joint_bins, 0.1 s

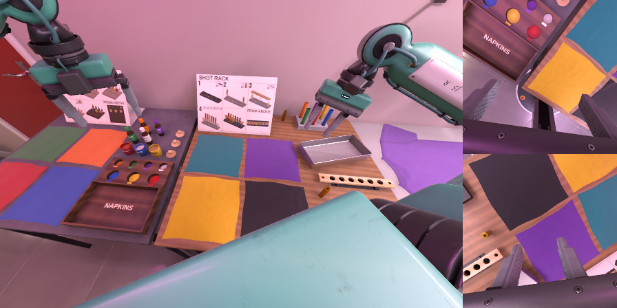R joints 135 91 -112 128 -63 99 -91, 365 -387 1138, -1 27 -96, 72 67 18, 46. L joints 118 37 -93 105 -65 97 -111, 514 138 1214, 0 0 -100, 0 -100 0, 110. Torso joints 654. Base. Camera 126 -28 1440, 60 -22 -77, -35 -94 0

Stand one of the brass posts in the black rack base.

127 138 130 130 125 128 135 107 128 128 128 128 128 128 128 255 128 128 128 128
